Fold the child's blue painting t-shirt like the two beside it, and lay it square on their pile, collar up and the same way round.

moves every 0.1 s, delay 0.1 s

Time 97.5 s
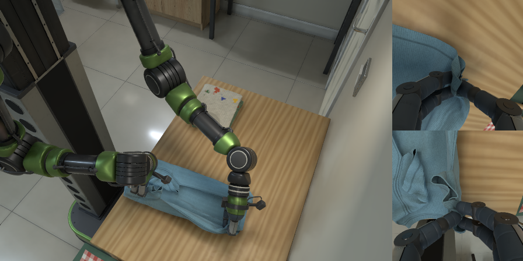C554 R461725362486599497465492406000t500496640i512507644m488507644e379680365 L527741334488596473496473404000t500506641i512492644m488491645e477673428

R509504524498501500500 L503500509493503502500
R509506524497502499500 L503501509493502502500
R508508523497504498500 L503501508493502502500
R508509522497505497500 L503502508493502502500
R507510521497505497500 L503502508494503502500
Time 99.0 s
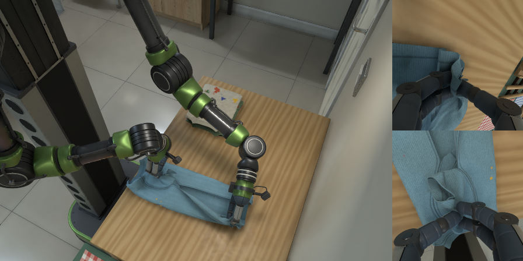C554 R469738383491599486450484415000t500496640i512507644m488507644e381680355 L530745341478584451489448415000t500505641i512492644m488491645e482672433

hold
R500503502500501499500 L499501501499500500500
L499500501
hold
hold
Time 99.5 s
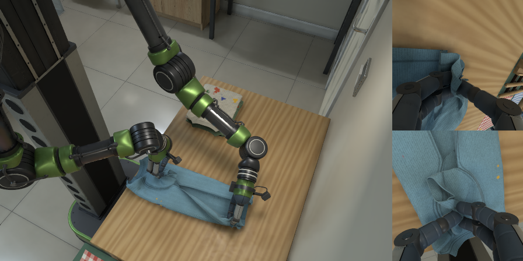C554 R470742384492598484447483417000t500496640i512507644m488507644e382680355 L530746342476582448488445418000t500505641i512492644m488491645e484671432

hold
R498498498 L498498498
R497497497 L497498496
R497496495 L495497493
R496496494 L494497492
R496496493 L494497491
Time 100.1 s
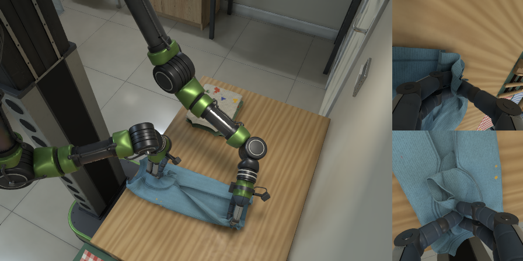C554 R470741384493598484447483417000t500496640i512507644m488507644e381680355 L530746341476582448488445418000t500505641i512492644m488491645e484671432

R496497493 L494498491
R496499494 L495499492
R497500494 L496500493
R497502495 L496501494
R498503496 L497502495
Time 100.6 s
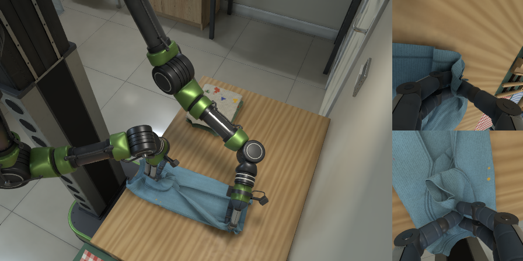C554 R468740381492598484447483417000t500496640i512507644m488507644e379680355 L528745337476582448488445417000t500505641i512492644m488491645e483671430

R498505497 L497503496
R498505498 L498503498
L498502499
hold
hold
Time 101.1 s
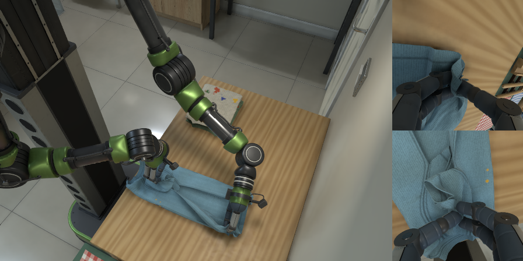C554 R468742379493598484447483417000t500496640i512507644m488507644e378680355 L527746336476582448488445418000t500505641i512492644m488491645e484670429

R499500500
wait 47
R503500506i500482491 L499500504502500499500
R505499510501500499500t500513493i500487494m500488494 L500500507504500498500t500485492i500513494m500514493
R507500512t500499501i500499500m500499500 L500500508506500497500t500499500i500502499m500503499
R506500511502500499500t500488505i500509502m500509502 L500499507507500497500t500511504i500492502m500493502
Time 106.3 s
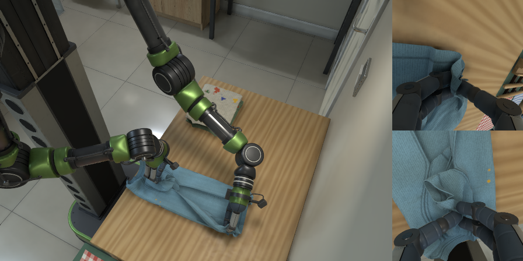C554 R468742380493599484447483417000t500496640i512507644m488507644e379680355 L527747336477583450488446417000t500506641i512492644m488491645e483670429

R505500510t500484506i500512503m500512503 L500499506508500497500t500515504i500489502m500490502
R504500509502500499500 L500499505508500496500t500514504i500489502m500490502
R504500509502500499500t500491501i500508501m500508501 L500499505508500496500i500492501m500492501
R503500509502500499500t500496500i500504500m500504500 L500498504507500496500t500504500
R503500509502500499500t500497500i500504500m500504500 L501498504507500497500t500503500i500497500m500497500
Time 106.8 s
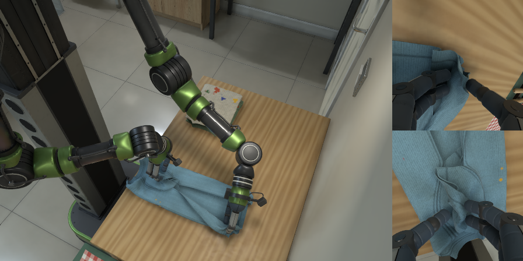C554 R471742384494599487447485417021t500480646i512518647m488518647e381680355 L527747339481589458485455412022t500521646i512481646m488481647e481672431

R503500509t500498500 L501498505508500497500i500498500m500498500
R504500510502500499500 L502498507508500496500t500501500
R505499511503500499500 L503498510509500496500
R505499511503500498500 L505498512509500495500
R505498512503500498500 L505498513510500496500
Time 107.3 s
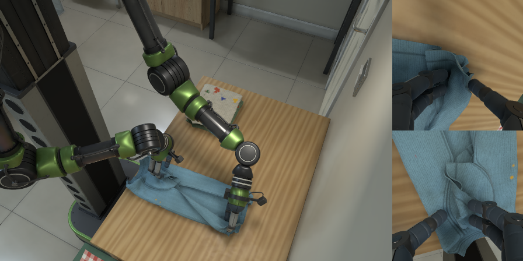C554 R472743388495599489446488416028t500477646i512522647m488522647e383681355 L528747341485594468483466408028t500523646i512478646m488478647e479673431

R505498512503500498500 L505498513510500495500
R505498512 L505498513510500496500
R505499512503500499500 L505498512510500495500
R505499512503500499500 L506498512510500496500
R505499512503500498500 L506498512510500495500
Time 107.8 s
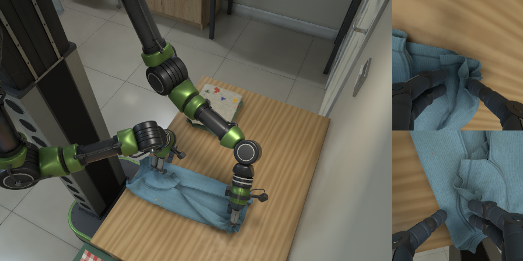C554 R475742392497600493446492416028t500477646i512522647m488522647e385681355 L531746346491598480482479404028t500523646i512478646m488478647e478673431

R505498512503500498500 L506498513510500496500
R505498512503500498500 L505498513510500495500
R505497512503500499500t500496500i500504500m500504500 L505498512510500496500t500504500i500496500m500496500
R503494508 L504495510507501497500
R501491504502499499500 L504491509505502498500
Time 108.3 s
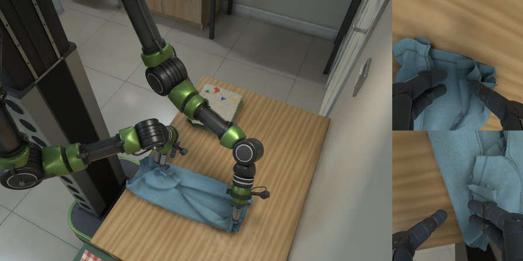C554 R477742397499600497446497416029t500476646i512523647m488523647e386681355 L533746351497600494481493402029t500524646i512478647m488477647e478673431

R500486499501498499500 L505487508
R499484495501497499500 L505484508502503499500
R499481492501496500500 L506482509501503499500
R499480490500496500500 L506481510501504499500
R499480487500496500500 L507481512502504499500
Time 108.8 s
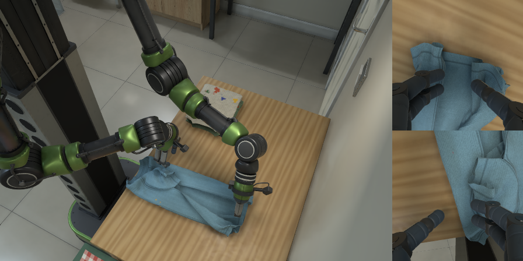C554 R477737397500600499448499415036t500473646i512526647m488526647e386681356 L535742354499600498479498402036t500527646i512474647m488474647e478673431

R499480485500496499500 L507481513502505499500
R499481482500495499500 L506481515501507499500
R500482480500495499500 L505482516501509498500
R502482476499495498500 L505483518500511498500
R503483472499495498500 L505483519500512498500
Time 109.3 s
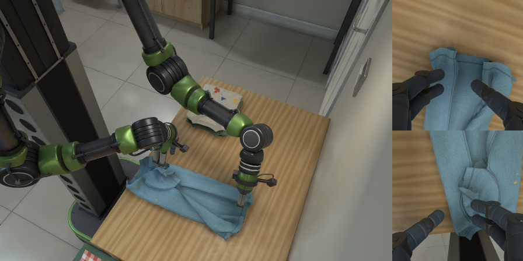C554 R477729390501600499454500411036t500473646i512526647m488526647e385681357 L538734359500600500471500404036t500527646i512474647m488474647e478674433

R504484468499495498500 L506484521499513498500
R506486465499496498500 L506485521499513498500
R507487463498496498500 L506487521499513497500
R507488461498496498500 L505488521500512498500
R507489461498496498500 L505490521500511498500
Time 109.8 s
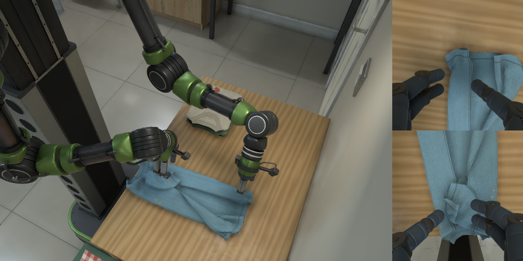C554 R479723378504600499459500409036t500473646i512526647m488526647e385681360 L541728367503600498455500411036t500527646i512474647m488474647e478675436

R507491462499496498500 L505491520500510498500
R507493465499497499500 L505492518500509498500
R506495470499497499500 L504494516500508498500
R504496479 L502495511
hold
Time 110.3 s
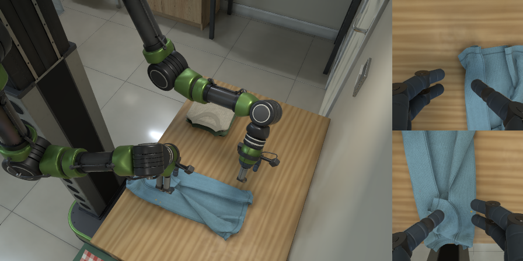C554 R483720363506600498464500407036t500473646i512526647m488526647e389682362 L543725374506600498443501418036t500527646i512474647m488474647e478675439

hold
hold
hold
hold
R497501505t500503499i500498499m500498499 L497500493500499501500t500495500i500505500m500505500
R495504510500501500500t500511497i500491498m500492498 L493500485500498501500
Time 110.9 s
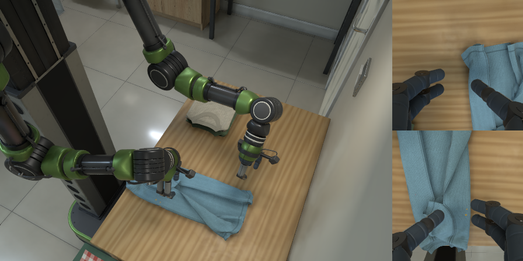C554 R483720360506600497465500406036t500473646i512526647m488526647e390682362 L543725376506600498441502419036t500527646i512474647m488474647e478675439

R492506515500502501500t500503499i500498499m500498499 L490500477500496501500t500499500i500501500m500501500
R491507518t500510497i500492498m500492498 L487500472500495501500t500493498i500505499m500505498
R490508520501503501500t500498502i500501501m500500501 L486500469500495501500t500499500i500501500m500502500
R489509522501503501500t500504500i500497500m500497500 L485501467500494501500t500499500
R489511522501503501500t500495502i500502501m500502501 L485502466500494501500
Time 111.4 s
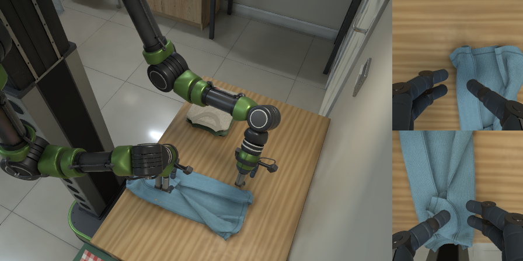C554 R481722365505600497463499407020t500482643i512519645m488519645e387681362 L540725367505600498445501416023t500520645i512480646m488480646e479674436

R488512523501503501500m500502501 L485503466500493501500
R489513523501503501500i500502501m500502501 L485504465500493501500
R489514522501503502500 L485504466500493502500
R489515521501503502500 L485505467500492502500
R490515519501504502500 L486506469500492502500
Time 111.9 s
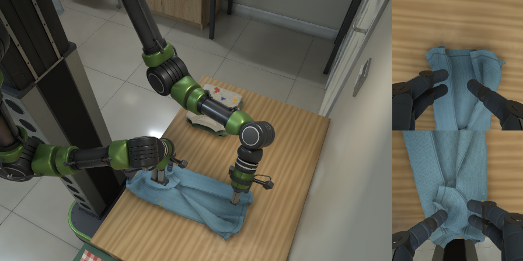C554 R477727374503600498459500409027t500478645i512521647m488521647e382681360 L534726354503600499453501412025t500521645i512479646m488480647e479673430

R492515517501504501500 L487507472500492501500
R493516514501504501500 L488508475500492501500
R494516512501503501500 L490508479500492502500
R496517509501502501500 L491507482500492502500
R497517507 L492509486500494501500
